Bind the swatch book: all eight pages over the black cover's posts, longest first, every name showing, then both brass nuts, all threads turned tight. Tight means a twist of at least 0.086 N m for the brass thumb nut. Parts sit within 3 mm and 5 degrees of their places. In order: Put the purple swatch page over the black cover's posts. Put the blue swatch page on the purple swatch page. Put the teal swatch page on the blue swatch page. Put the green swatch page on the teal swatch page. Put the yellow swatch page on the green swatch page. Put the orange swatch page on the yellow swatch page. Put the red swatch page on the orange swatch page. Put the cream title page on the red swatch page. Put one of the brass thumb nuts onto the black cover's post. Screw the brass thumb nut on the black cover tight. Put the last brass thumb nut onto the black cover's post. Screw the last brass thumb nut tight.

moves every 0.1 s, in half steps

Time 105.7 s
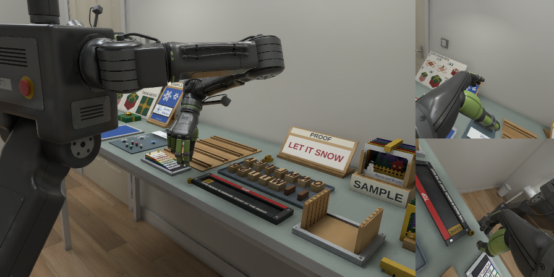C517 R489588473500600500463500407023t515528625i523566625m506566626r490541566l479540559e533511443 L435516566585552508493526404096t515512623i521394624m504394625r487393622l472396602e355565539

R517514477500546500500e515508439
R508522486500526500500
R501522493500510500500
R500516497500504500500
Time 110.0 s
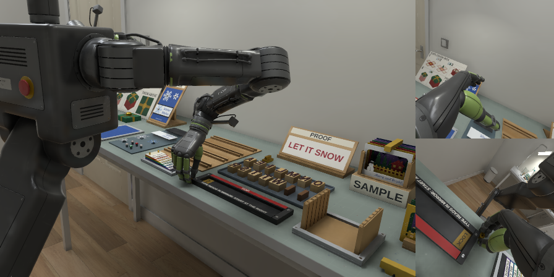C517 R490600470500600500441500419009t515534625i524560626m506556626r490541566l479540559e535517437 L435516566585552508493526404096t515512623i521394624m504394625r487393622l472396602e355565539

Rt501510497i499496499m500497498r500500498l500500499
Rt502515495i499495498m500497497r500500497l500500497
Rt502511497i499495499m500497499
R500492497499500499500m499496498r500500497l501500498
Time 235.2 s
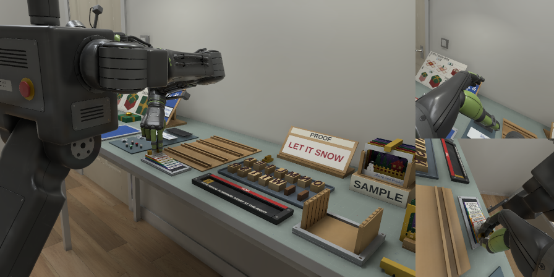C517 R460593517500600500496500400006t514537624i525558626m506558625r490543556l478542551e501522488 L435516566585552508493526404096t515512623i521394624m504394625r487393622l472396602e356565540

Ri498492497m500495498
Rt504512497i497491497
Rt503510497i498493497m500496498
R500498497501492499500t501503499i499497499m500499499
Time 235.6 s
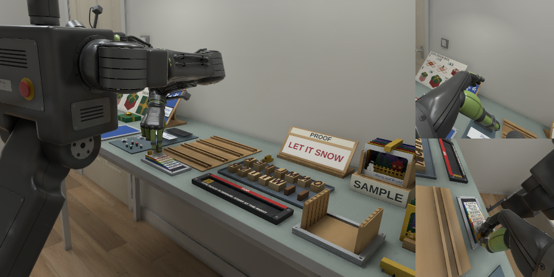C517 R460593517500600500495500400007t515537625i524559626m507558625r490543556l478542551e501522488 L435516566585552508493526404096t515512623i521394624m504394625r487393622l472396602e356565540

R500498497501484499500t500499500i500501500m500501500
R500498497500464500500t500497500i500503500m500503500
R500498494500442500500t500495500i500505500m500505500
R500498494500420500500t500494499i499505499m500507500r500500503l500499501
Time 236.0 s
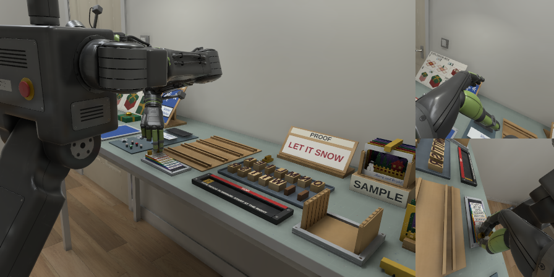C517 R460593516500600500521500402013t515533625i525562626m507561625r490543556l478542551e498520490 L434516566585552508493526404096t515512623i521394624m504394625r487393622l472396602e356565540

R501496496500406500500t500496500i499503500m500504501r500499504l501498505
R500496497500402500500i499500500m500500501r500498507l500499504
R501498496500402500500i500499500r500499504l500499503e483468509
R503498497500402500500r500501503l500500502
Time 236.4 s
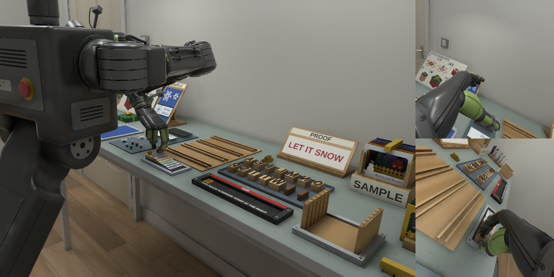C517 R460593516500600500580500440020t515529625i524564626m507564626r490541562l478540555e494515492 L434516566585552508493526404096t515512623i521394624m504394625r487393622l472396602e356565540

R503498497500400500500r500500502
R501498496500400500500r500500502l501500502
R501498496500404500500r500500502
R501498496500416500500r500500502l501500502
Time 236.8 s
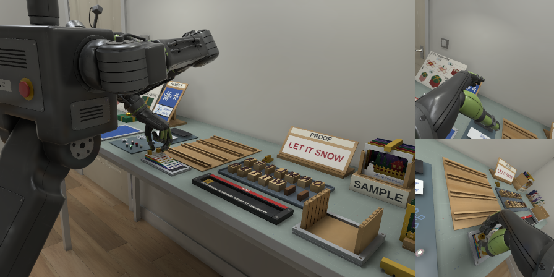C517 R460593516500600500599500511019t515529625i524564625m507564626r490541564l478540558e496508490 L434516566585552508493526404096t515512623i521394624m504394625r487393622l472396602e356565540

R500498497500434500500e521484484
R500498497500462500500r500499501
R500498497500486500500
hold
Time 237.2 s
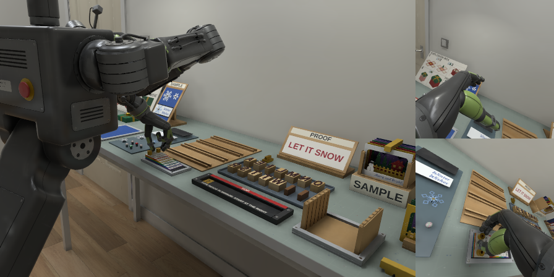C517 R460593516500600500591500542019t515529625i524564625m507564626r490541566l479540559e499505488 L435516566585552508493526404096t515512623i521394624m504394625r487393622l472396602e356565540

hold
Rt500506500i500495500m500494500
hold
Rt500506500i500495500m500494500
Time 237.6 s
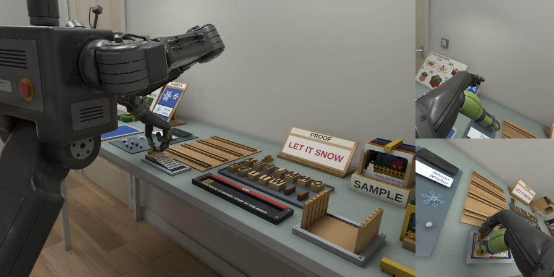C517 R460593516500600500591500542011t515534625i524560626m507559626r490540566l479540559e499505488 L434516566585552508493526404096t515512623i521394624m504394625r487393622l472396602e356565540

Rt500506500i500494500m500494500
Rt500503499i500498500m500498499
Rt501508497i499497498m499496497r500500499l500500499
Rt502514495i498495497m499493496r500500497l500500497
